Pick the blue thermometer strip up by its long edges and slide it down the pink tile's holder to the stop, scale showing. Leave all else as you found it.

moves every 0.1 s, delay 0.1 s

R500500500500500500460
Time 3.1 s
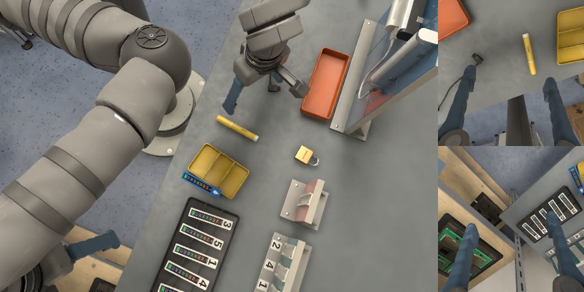C577 R442639232500600500583500556124e480596302 L522665321500600500417500444124e553603398

R502501500501497500460 L504499506
R505503500501492500460 L512498516
R509506501502486500460 L522496529
R512507501503481501460 L530494539
R513509502503478501460 L531494541
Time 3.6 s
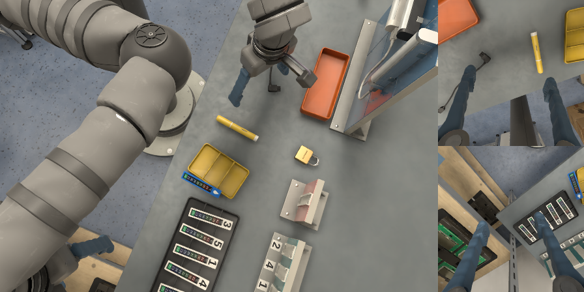C577 R444640232500600502574499567084e481595303 L528664329500600500417500444124e558603407

R514509502504477500460 L527495535e514500539
R514510502504477500460 L518497524e509502525
R514509502504477500483
R513509502503478500500
R512508502503480499500
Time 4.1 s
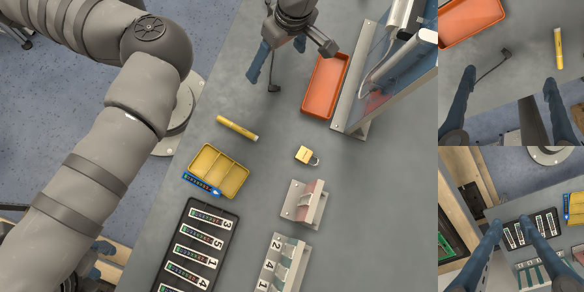C577 R450644233497600508547495588030e481593305 L535662339500600500417500444124e561603418

R509506502502486499500
R505503501501492500500 L500500500
hold
R500500500500499500500
hold
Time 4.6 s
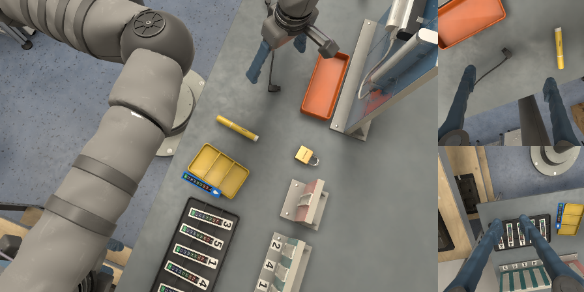C577 R452646233497600509535493593030e481592305 L535662339500600500417500444124e561603418

hold
hold
R501501500500499500500
R503502500501496500500
R506504501502491500500
R509505502502486499500e501503501
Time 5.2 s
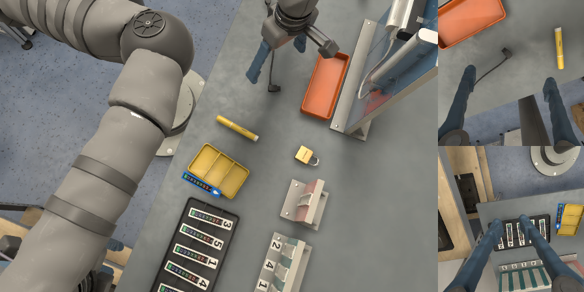C577 R453646233497599510533492594030e481592305 L535662339500600500417500444124e561603418

R512507503503481499500e502506502
R515509504504476498500e502508502
R517512505505471498500e502508502
R520514506506467497500e502509503
R522515508507463497500e503510503
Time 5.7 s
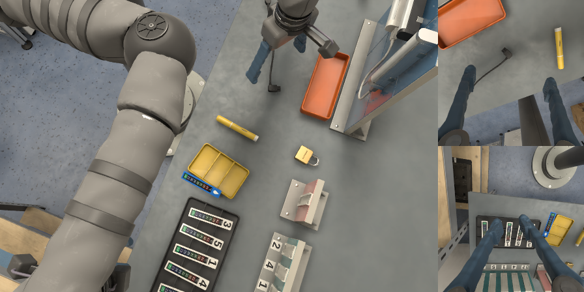C577 R459650235495599514500486599030e482595306 L535662339500600500417500444124e561603418

R524517509508460496500e503511503
R526519511509457495500e503513504
R527520513510454493500e503513504
R528521515511452492500e503514505
R529522517512450491500e503514505
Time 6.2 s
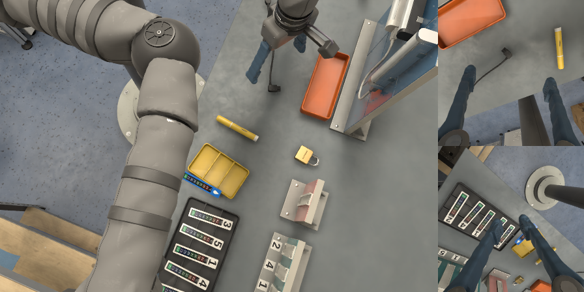C577 R469658239490597522441476577030e484600308 L535662339500600500417500444124e561603418

R529523519513450490500e503514505
R528524520514449490500e503514505
R528524521514450489500e502514505
R527523522515451487500e502514506
R525523524515452487500e502514506
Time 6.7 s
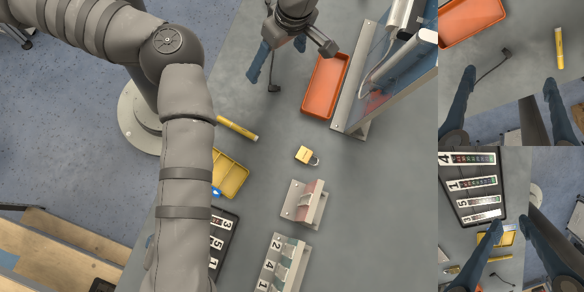C577 R482668247483593532403479510030e485606310 L535662339500600500417500444124e561603418

R524522524515454486500e502513506
R523521524515457487500e502513505
R521519523515460487500e501512504
R518518522514463487500e501511504
R516517521514467488500e501510504
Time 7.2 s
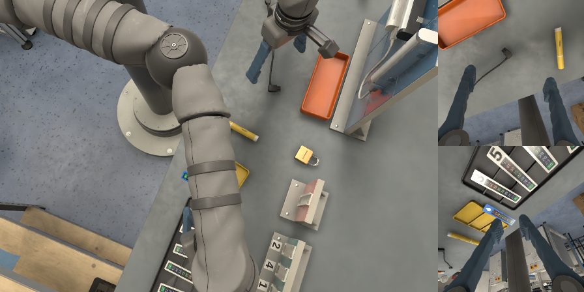C577 R492677258477589540416503445030e485612312 L535662339500600500417500444124e561603418

R514514520512471489500e501509504
R512512517511475490500e501508504
R510510515509479491500e501507503
R508508512508483493500e500505502
R505506509506487495500e500504502
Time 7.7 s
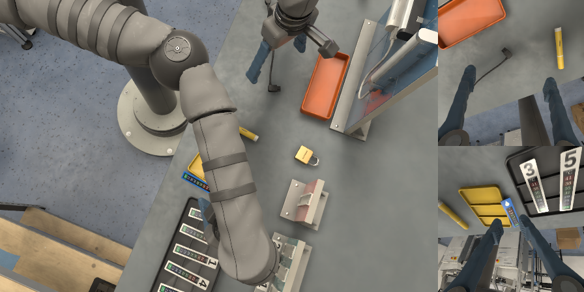C577 R497682265473585544447525419030e486615314 L535662339500600500417500444124e561603418

R503504505504492497500
hold
R501501501
hold
hold
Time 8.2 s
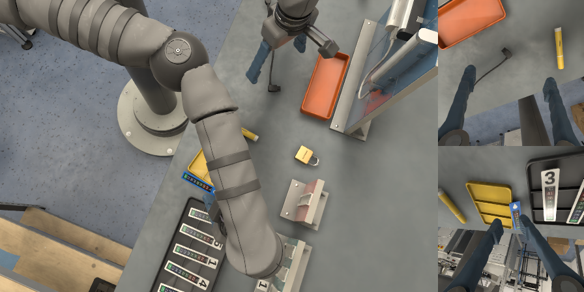C577 R498684267472584546456531416030e486616314 L535662339500600500417500444124e561603418

R500508500
R501516501e499505500
R501520501
R501518501
R500514500
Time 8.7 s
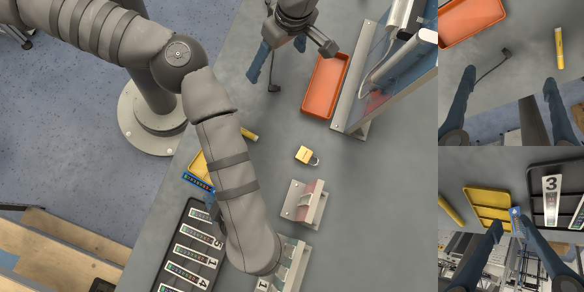C577 R499689268472584546455531416030e485618313 L535662339500600500417500444124e561603418

R500511500
R500508499
R500506500
hold
hold
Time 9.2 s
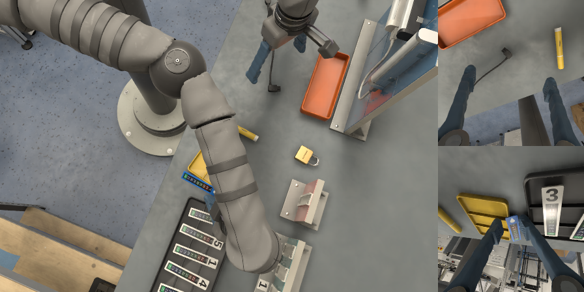C577 R499693268472584546455531416030e484621313 L535662339500600500417500444124e561603418

hold
R500501500500500500488
hold
hold
hold
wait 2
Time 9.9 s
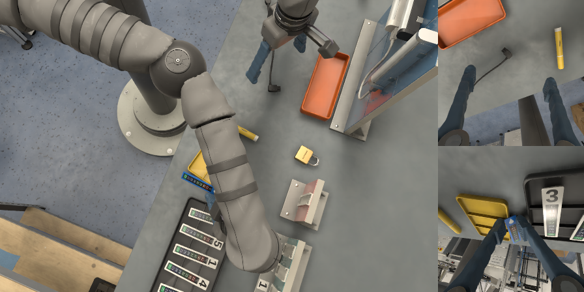C577 R499693268472584546455531416018e484621313 L535662339500600500417500444124e561603418

hold
hold
hold
R500498500
R500495500
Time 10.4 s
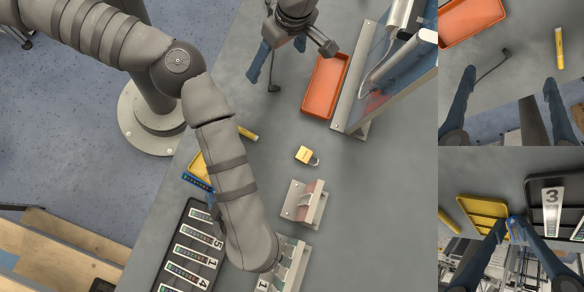C577 R499693268472584546455531416018e484621313 L535662339500600500417500444124e561603418

R500493500
R499492500
R497494497502500501500
R496495494504500503500
R496497493
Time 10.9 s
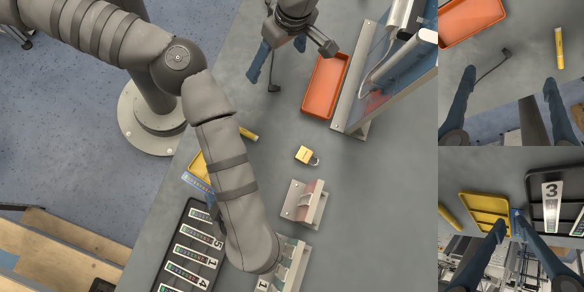C577 R498690267471584546455531416018e484619311 L535662339500600500417500444124e561603418

hold
hold
R500500500
hold
hold
R500499505503502498500e500493499
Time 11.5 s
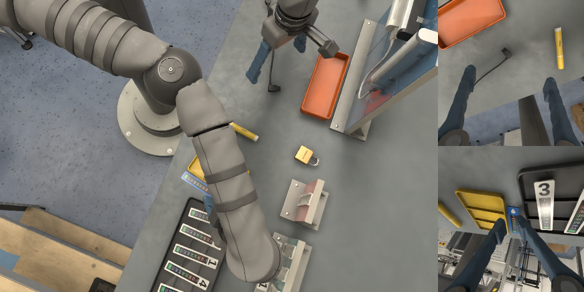C577 R497690266470582549455532417018e483618308 L535662339500600500417500444124e561603418

R499499509505504497500e501490499
R498499512507506496500e501488499
R498501513507506496500e501491499
R499504509e500495498
R500508505e498500497
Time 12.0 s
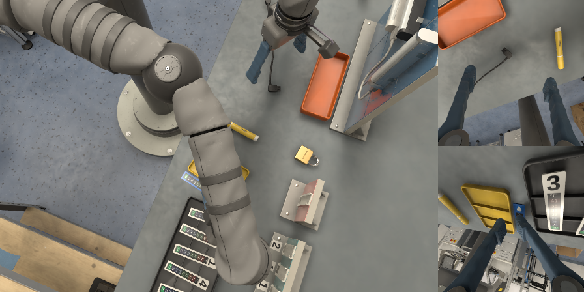C577 R497690270478579557451541423018e483615308 L535662339500600500417500444124e561603418

R500509501e498502496
R499509501e498501496
R496505501
R493503502
R488502503500500500500
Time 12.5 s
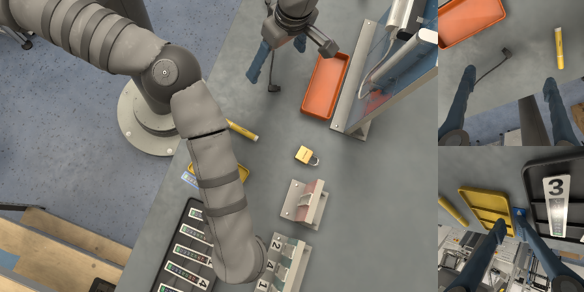C577 R496692271478579557451542424017e483614307 L535662339500600500417500444124e561603418

R484502504
R482502505
R481502506
R481502506
R482502506
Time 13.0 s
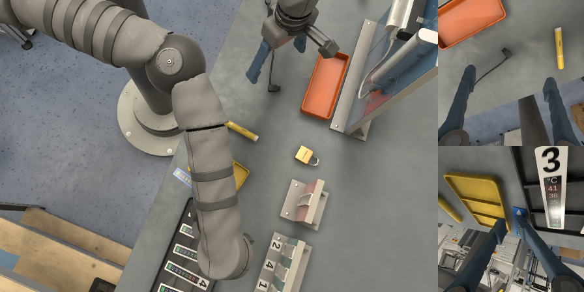C577 R489692272479579557451542424017e485612311 L535662339500600500417500444124e561603418

R482502505
R483502504
R483502503
R484502502
R486502499
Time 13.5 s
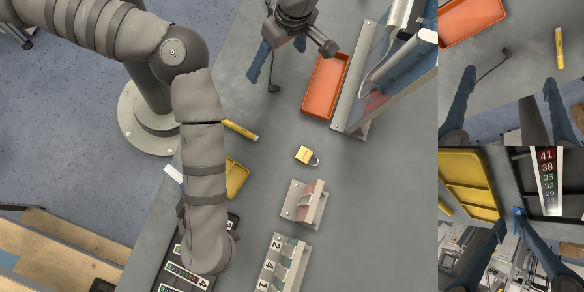C577 R482692274478579557451542424017e486611314 L535662339500600500417500444124e561603418

R488502494
R490502490
R491502487 L500500500
R492502488
R493502489
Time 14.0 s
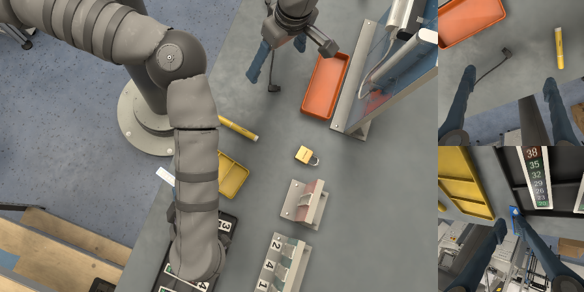C577 R477692270478579558451542424016e484611310 L535662339500600500417500444124e561603418

R495502492
R497501495
R499498498
R500494500
R500489500
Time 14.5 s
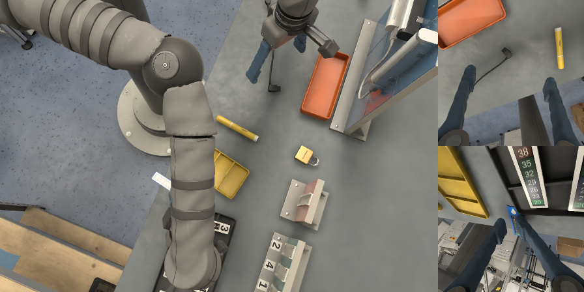C577 R476692268478579558451542424018e484611309 L535662339500600500417500444124e561603418

R501487500
R500490500
hold
hold
hold
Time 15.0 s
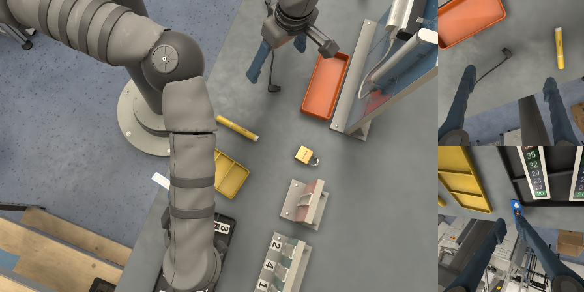C577 R476688268478579558451542424018e484608309 L535662339500600500417500444124e561603418

hold
R494498503497500503513
R488496507493500507500
R483495510490499510500
R482496511490499511500e509475524
R481499510490499511500e504456515
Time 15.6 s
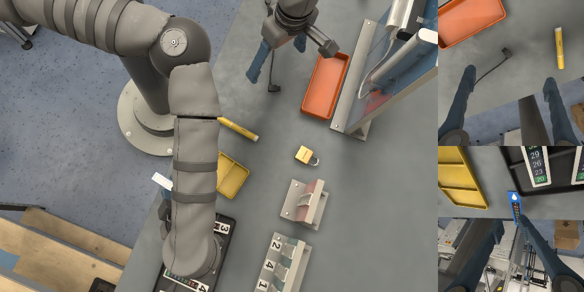C577 R471687271470581550448530420031e488607318 L535662339500600500417500444124e561603418

R482500510490499510500e500446508
R483503511489499510500e498453508
R484504511489498511500e497460509
R483506511489498511500e497468508
R484506510490499510500e497475507
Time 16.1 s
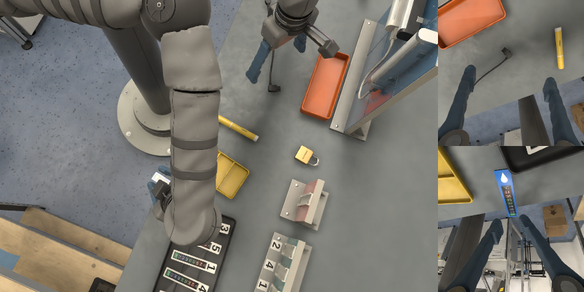C577 R463688276457582537446509417031e487588321 L535662339500600500417500444124e561603418

R489505507493499507500e498484505
hold
hold
hold
hold
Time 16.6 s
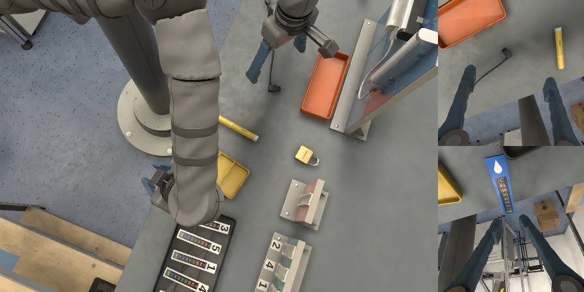C577 R460690278452582531446500416031e486584322 L535662339500600500417500444124e561603418

R500506500
R500511500
R500514500
R500513499
R500511500
R500509500
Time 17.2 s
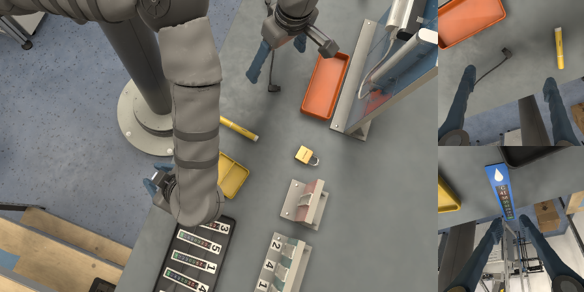C577 R460694278451582531446500416031e487587321 L535662339500600500417500444124e561603418

R500506500
hold
hold
hold
R500500500499500500469
hold
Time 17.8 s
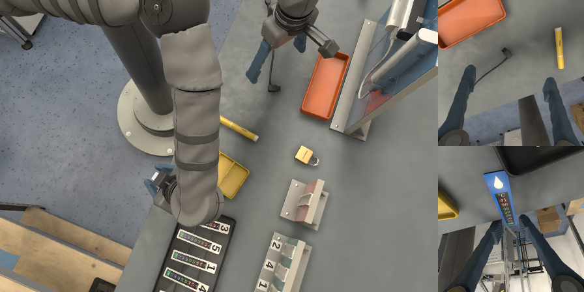C577 R460696278452582531446500416031e487588320 L535662339500600500417500444124e561603418

hold
hold
hold
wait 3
R500494500
R501488501
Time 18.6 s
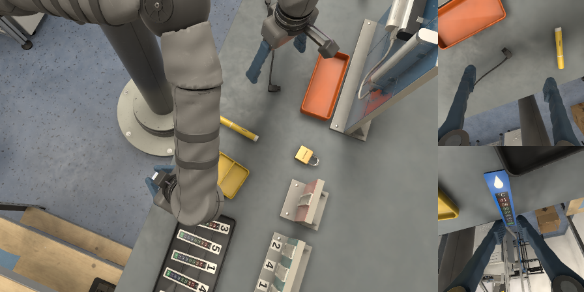C577 R460696278451582531446500416021e487588321 L535662339500600500417500444124e561603418

R505481501
R510479502501500499500e496482500
R520479502502501499500e495483497
R531481502502503499500
R539486503503503499500
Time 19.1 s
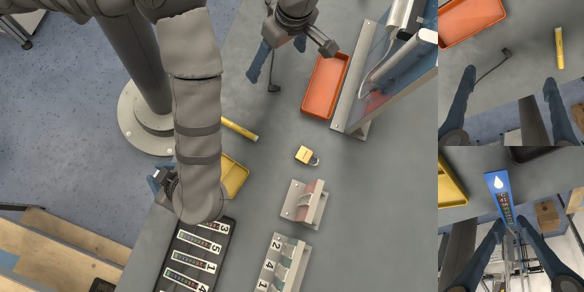C577 R465688278452582532446501416021e486582322 L535662339500600500417500444124e561603418

R543492504503503499500
R544501504503503498500
R542507503502504498500
R533513502
R522515502501502498500
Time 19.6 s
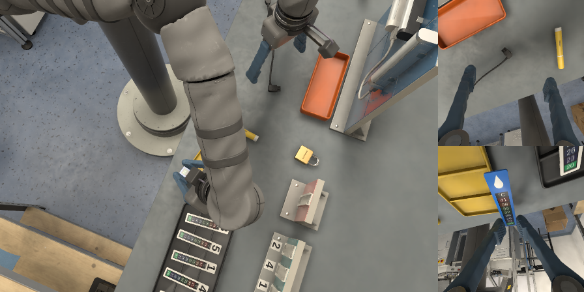C577 R483687280455582537442505419021e486587319 L535662339500600500417500444124e561603418

R511512501
hold
hold
hold
hold
